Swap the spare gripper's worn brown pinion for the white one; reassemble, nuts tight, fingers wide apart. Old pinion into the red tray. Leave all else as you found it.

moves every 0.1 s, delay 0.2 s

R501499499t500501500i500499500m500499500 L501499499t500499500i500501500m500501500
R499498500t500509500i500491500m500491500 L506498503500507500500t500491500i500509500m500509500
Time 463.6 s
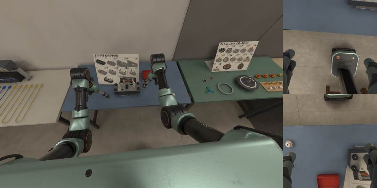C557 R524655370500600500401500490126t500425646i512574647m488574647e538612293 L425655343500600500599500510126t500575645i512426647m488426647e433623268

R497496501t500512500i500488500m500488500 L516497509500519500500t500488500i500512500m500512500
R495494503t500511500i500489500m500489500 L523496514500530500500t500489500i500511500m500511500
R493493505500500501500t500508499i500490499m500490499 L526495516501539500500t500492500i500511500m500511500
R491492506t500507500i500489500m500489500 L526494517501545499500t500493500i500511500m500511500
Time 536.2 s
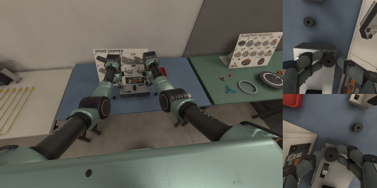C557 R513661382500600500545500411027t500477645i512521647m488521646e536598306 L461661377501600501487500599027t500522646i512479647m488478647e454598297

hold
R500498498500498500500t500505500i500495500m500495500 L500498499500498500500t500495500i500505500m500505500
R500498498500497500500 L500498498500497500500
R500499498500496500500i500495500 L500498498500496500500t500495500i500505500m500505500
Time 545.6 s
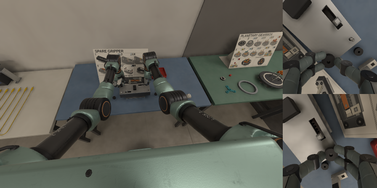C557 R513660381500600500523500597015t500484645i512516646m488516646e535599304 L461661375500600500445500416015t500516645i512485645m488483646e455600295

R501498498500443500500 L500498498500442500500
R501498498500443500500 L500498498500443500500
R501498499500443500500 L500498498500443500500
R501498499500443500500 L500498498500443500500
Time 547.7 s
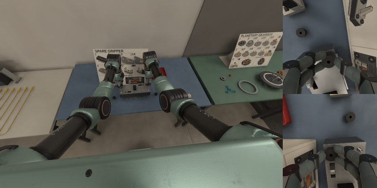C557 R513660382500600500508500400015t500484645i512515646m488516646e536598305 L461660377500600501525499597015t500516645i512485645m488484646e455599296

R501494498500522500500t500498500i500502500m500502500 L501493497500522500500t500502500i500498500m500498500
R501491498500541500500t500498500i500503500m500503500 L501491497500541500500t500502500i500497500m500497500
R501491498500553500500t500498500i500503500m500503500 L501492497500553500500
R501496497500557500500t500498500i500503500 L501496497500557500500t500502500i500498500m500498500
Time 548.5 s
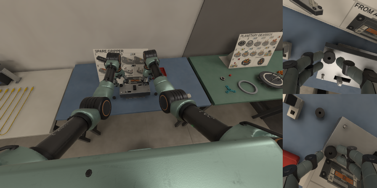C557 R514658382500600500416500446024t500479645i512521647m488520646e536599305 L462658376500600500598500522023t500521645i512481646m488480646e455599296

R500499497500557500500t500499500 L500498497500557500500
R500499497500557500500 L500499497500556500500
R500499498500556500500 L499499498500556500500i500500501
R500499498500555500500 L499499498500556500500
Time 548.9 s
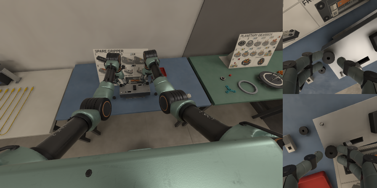C557 R514658382500600500404500528026t500478645i512522647m488521646e536599305 L462658376500600500581500442026t500522645i512479646m488479646e455600296

R499499498500555500500 L499499499501555500500
R499501497500555500500 L499501498501555500500
R499502498500555500500 L499502498500555500500
R499503498500556500500 L499503499500556501500
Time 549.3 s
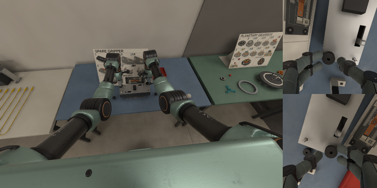C557 R513658381500600500456500590027t500477645i512522647m488521646e535599304 L461658376501600501512500401026t500522645i512479647m488479646e455600295

R500504499500555500500 L499503500501555501500
R500503499500556500500 L499503499500556500500
R500501499501553500500 L499501499500553500500
R499499499501534500500 L500499499500534500500
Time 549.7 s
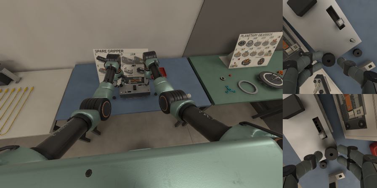C557 R513660381500600499536501593027t500477645i512522647m488521646e535599304 L461660376500600501435501424026t500522645i512479647m488479646e455600295

L500499498
L500499498
R501499498500500500500
hold
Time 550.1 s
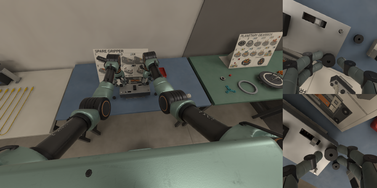C557 R513660381500600500570500572027t500477645i512522647m488521646e535599304 L461660376500600500410500456026t500522645i512479647m488479646e455599296

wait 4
R501500499
hold
hold
hold
R500498498500499500500t500504500i500495500m500496500 Lt500496500i500506499m500504500
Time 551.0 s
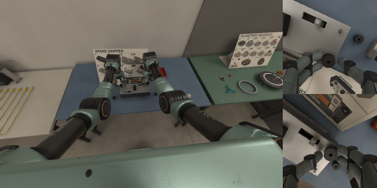C557 R513661381500600500570500572027t500477645i512522647m488521646e536599304 L461660376500600500410500456026t500522645i512479647m488479646e455599296

R500498498500498500500 L500499498500498500500i500506499
R500498498500496500500t500504500i500495500m500496500 L500499498500496500500t500496500i500505500
R500499498500490500500t500504500i500499499m500496500 L500499498500491500500t500496500i500499500m500499500
R500499498500471500500t500503499i500496499m500498500 L500498498500472500500t500496499i500503499m500503499
R501499498500452500500t500510496i500490497m500493498 L500498498500452500500t500486494i500511496m500511496
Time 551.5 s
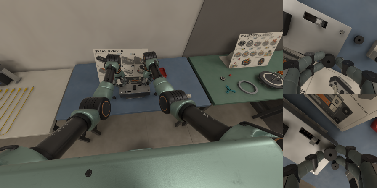C557 R513660381500600500567500574020t500481645i512519647m488518646e535599304 L461660376500600500412500453020t500519645i512483646m488481646e455599296

R501499498500444500500t500516493i500485495m500488495 L501499498500443500500t500478489i500519492m500519492
R501499498500443500500t500518492i500484494m500486494 L501499498500442500500m500518493
R501498498500442500500t500520491i500483493m500485494 L501498498500442500500t500478489i500519492m500519493
R501498498500442500500t500522489i500481492m500484493 L500498498500442500500
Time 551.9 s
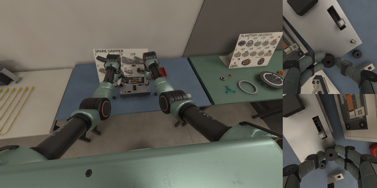C557 R513660381500600500513500599016t500483645i512517647m488516646e536599304 L461660376500600500454500411016t500516644i512484646m488483646e455600296

R501498499500441500500t500523489i500480492m500483493 L500498498500442500500
R501498499500440500500t500522489 L500498498500441500500m500518493
R501498499500441500500 L500498498500441500500
R501498499500442500500 L500498498500441500500
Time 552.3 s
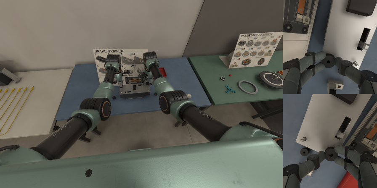C557 R514660381500600500433500574015t500484644i512516646m488515646e536599304 L461660375501600500538500407015t500516644i512484646m488483646e455600295

R501497498500442500500 L500497498500441500500
R500497498500441500500 L500497498500441500500
R500496498501441500500 L499496498500441500500
R500496498501442500500 L499496498500443500500
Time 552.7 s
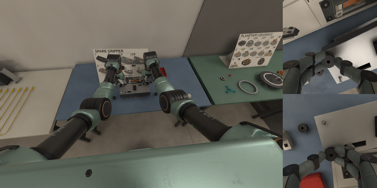C557 R514660382500600500400500497015t500484644i512516646m488515646e536599304 L462660376500600501595500470015t500516644i512484646m488484646e455599295

R500495498500441500500 L499497498500442500500
R500495498500442500500 L499497498500442500500
R500498499500442500500 L499498498500441499500
R500499498501445500500 L499498498500445499500
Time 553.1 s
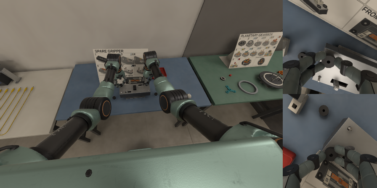C557 R514660382500600500439499421015t500484644i512516646m488515646e536599305 L462660376500600501584500554015t500516644i512485646m488484646e455599296

R500498498501466500500 L500499498499466500500
R500498498500487500500
L500498498500498500500
R501499498t500516493i500485494m500487495
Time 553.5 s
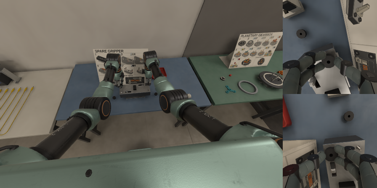C557 R513659382499600500507500400015t500484644i512516646m488515646e536599305 L461659377501600500527500596015t500516644i512485646m488484646e455599296

Rt500514494i500486495m500488496
R501498498
R502492498m500488495 L499492497
R505486499500502499500 L496486497
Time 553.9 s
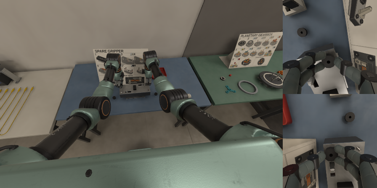C557 R513659382499600500508500400015t500484644i512516647m488515646e536598305 L461659377501600500525500597015t500516644i512485646m488484646e455599296

R516487500500504499500t500516493i500485494m500487495 L485487496500499500500
R527492501501504500500t500515493i500486494m500488495 L474492496500498500500
R532499501500504500500 L469498495500498500500
R532503502500505500500 L468503495
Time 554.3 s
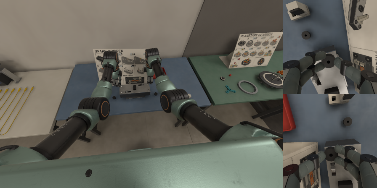C557 R518655383500600500505500400015t500484644i512516647m488515646e537599306 L457655376501600500524499597015t500516644i512485646m488483646e454600296

R523513501500504500500 L477514497500499500500
R515524500500503500500 L485525497
R507534499500502500500 L493533497500499500500
R503536499 L498536498
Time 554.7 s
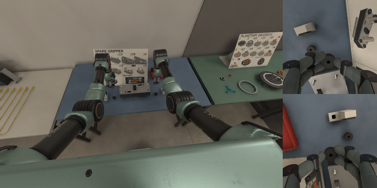C557 R530659384500600500499500400015t500483644i512516646m488515646e544602305 L445659375501600500523500597015t500516644i512485646m488483646e447602295

R501530499t500517493i500486494 L500530499
R500520499t500519491i500484493m500486494 L500520499
R500510498t500521490i500482492m500484493 L500510499
Rt500516493i500486494m500488495
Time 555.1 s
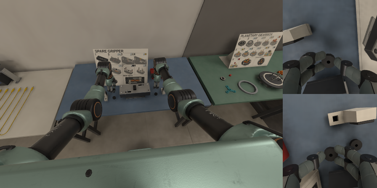C557 R531674384500600500497500400015t500483644i512516646m488515646e546601307 L444674374501600500522500598015t500516644i512485646m488483646e445602295

Rt500515494i500487495m500489496
hold
R500500498 L500499498
R500505498 L500504498
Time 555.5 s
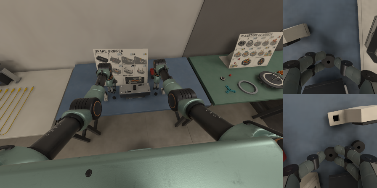C557 R531675384500600500497500400015t500483644i512516646m488515645e546600307 L444675375501600500522499598015t500516644i512485646m488483646e445601296

R500509498 L500509498500500501500
R500509498 L500509498
R500507498 L501507498
L500503498
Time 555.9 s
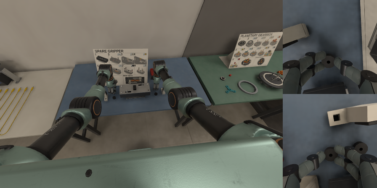C557 R531679384500600500497500400015t500483644i512516646m488515646e546598308 L444678375500600500522500598015t500516644i512485646m488483646e444600297

hold
hold
hold
hold
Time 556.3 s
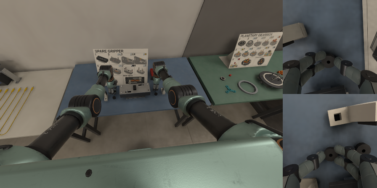C557 R531680384500600500497500400015t500483644i512516646m488515646e546596310 L444680375500600500522500598015t500516644i512485646m488484646e444598298

Rt500508497i500493498m500494498 L500498498t500489496i500509497m500509497
Rt500499500i500499500m500499500 Lt500501500i500501500m500501500
Rt500499500i500502500m500502500 Lt500501500i500499500m500499500
Rt500498500i500503500m500503500 L500498498t500502500i500497500m500497500
Rt500497500i500504500m500504500 Lt500503500i500496500m500496500
R501496498t500494500i500506500m500506500 L500496498t500505500i500494500m500495500
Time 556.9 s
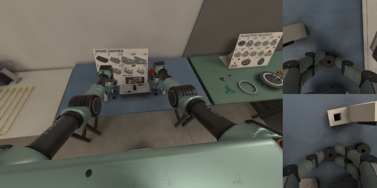C557 R531680384500600500497500400018t500481645i512517647m488516646e546597310 L444680375500600500522500598018t500518645i512484646m488483646e444598298

R500487498i500506500m500506500 L500487498t500505500i500494500m500495500
R500476497i500504500 L500475497i500496500m500497500
R500468497m500503501 L501463497
R501466497500501500500t500499501 L501455497500501500500
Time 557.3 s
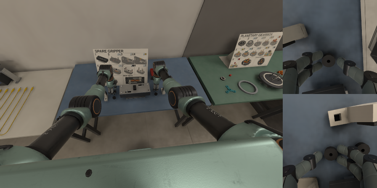C557 R531678384500600500497500400029t500476645i512523646m488521646e546598308 L444678375500600500522500598028t500523645i512478646m488478646e445599297

R501472498500506500500 L499453494502507500500
R500480499500513500500 L497456490505514501500
R499484499500523500500 L493465482507520502500
R499486499500532500500 L490475475509524503500
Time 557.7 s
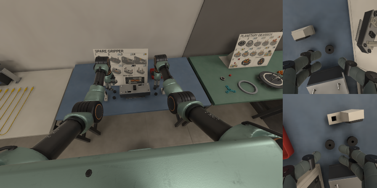C557 R531666384500600500494500400033t500474646i512524647m488525647e545602305 L444660374500600502526498597031t500524645i512476646m488476646e446605293

R499487499500539500500 L487484468510527505500
R497486499500544500500 L483491460511530507500
R495485499500548501500 L481497455511532508500
R493486500500549501500 L480500454511532510500
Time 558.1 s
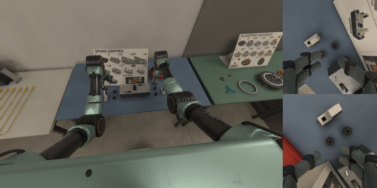C557 R530660384500600500451500413033t500474646i512524647m488525647e545602305 L440648365498599516557488581031t500524645i512476646m488476646e447617280

R491489501500545500500 L481500456511531511500
R489492502500539500500 L481501457512531513500
R490496501500527500500 L484500464510527513500
R496498500500513500500 L489500473508522511500
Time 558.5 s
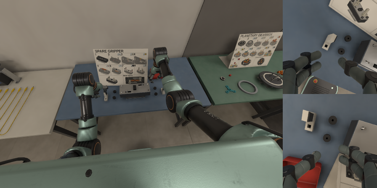C557 R527654385500600500406500465033t500474646i512524647m488525647e543600306 L432648346496594534589488544031t500524645i512476646m488476646e442629256

R500499499 L494499483505514507500
L498499493502506503500
hold
hold
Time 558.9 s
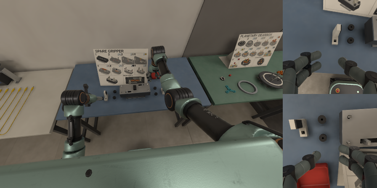C557 R525653386500600500401500490033t500474646i512524647m488525647e542599308 L427648335495588547599499512031t500524645i512476646m488476646e433632236

hold
hold
hold
L500500499
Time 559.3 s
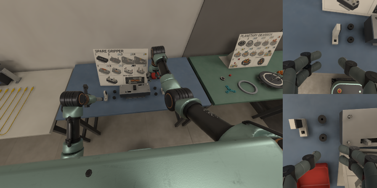C557 R525654386500600500401500489033t500474646i512524647m488525647e542599307 L426648334495588548599500510031t500524645i512476646m488476646e432632235

hold
hold
hold
B499504500
B496514500
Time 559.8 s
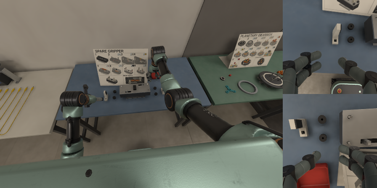C557 R525654386500600500401500489033t500474646i512524647m488525647e542599307 L426648334495588548599500510031t500524645i512476646m488476646e431632235

B493529500
B489543500
B486553500
B486555501
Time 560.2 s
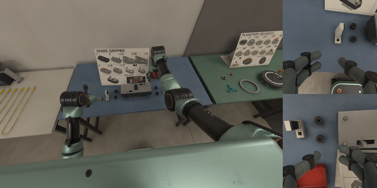C557 R524654385499600500401499489033t500474646i512524647m488525647e539599306 L425647334494588547599501510031t500524645i512476646m488476646e429632234

B487553501
B488546500
B491533500
B495519500
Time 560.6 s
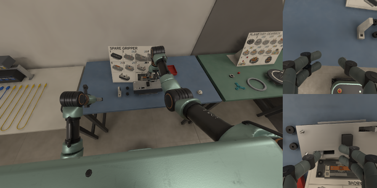C557 R525653386500600501401500489033t500474646i512524647m488525647e543599308 L427648334495588548599500510031t500524645i512476646m488476646e433632236

hold
hold
hold
hold
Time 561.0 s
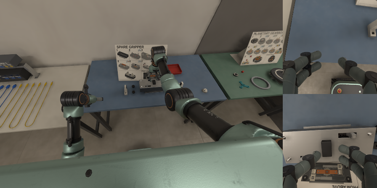C557 R526653386500600500401500489033t500474646i512524647m488525647e544599308 L427648335495588548599500510031t500524645i512476646m488476646e434632236

hold
hold
hold
hold
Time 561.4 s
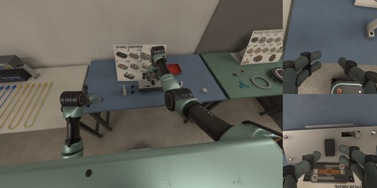C557 R525654386500600500401500489033t500474646i512524647m488525647e542599307 L426648334495588548599500510031t500524645i512476646m488476646e431632235

hold
hold
R502501499500499500500
R503504499
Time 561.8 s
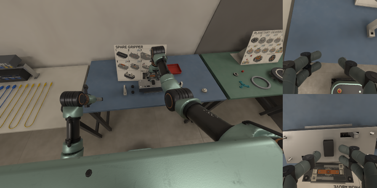C557 R525654386500600500401500489033t500474646i512524647m488525647e542599307 L426648334495588548599500510031t500524645i512476646m488476646e431632235

R503510499500499500500
R502516499
R501516499
R500512499
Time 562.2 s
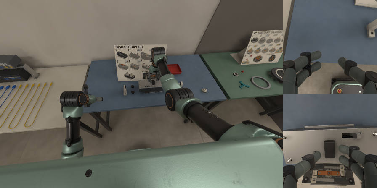C557 R526656386500600500401500488033t500474646i512524647m488525647e543599308 L426648334495588548599500510031t500524645i512476646m488476646e432632235

R500506499
hold
hold
R501498498500501500500t500505500i500496500m500495500
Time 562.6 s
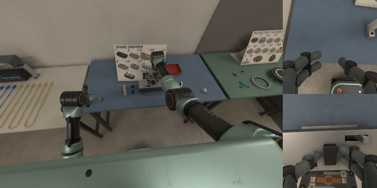C557 R526662386500600500401500488033t500474646i512524647m488525647e543599308 L426648334495588548599500510031t500524645i512476646m488476646e431632235

R500498499500502500500t500509500i500492500m500492500
Rt500509497i500494498m500494498
Rt500503500i500498500m500497500
Rt500504498i500498499m500497499
